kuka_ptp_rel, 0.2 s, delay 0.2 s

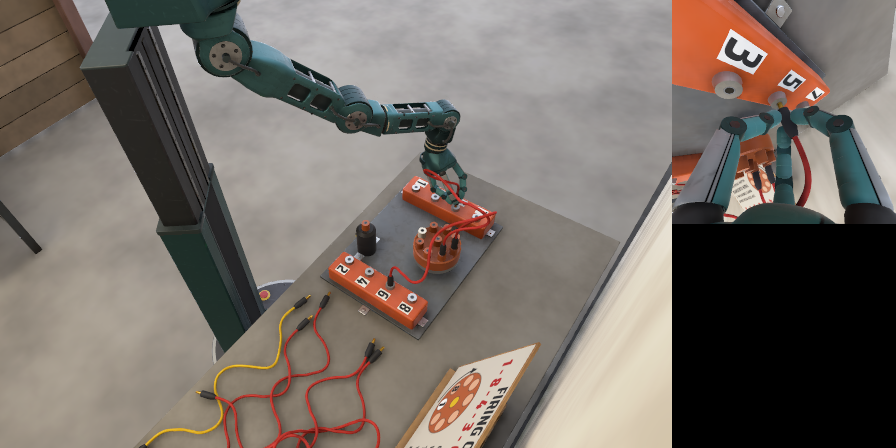R joints -16 40 36 -4 -90 51, 589 54 101, 38 -47 -80, 75 -35 56, 12, tips 0 -13 153, 15 9 151, -11 6 149. Torso joints 840. Base. Camera 335 -910 1180, -5 64 -77, 100 -1 -8

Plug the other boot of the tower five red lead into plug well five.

PTP_REL {A1 -0.03, A2 0.39, A3 -1.17, A4 0.00, A5 0.77, A6 0.10}
GRIP(0.0)
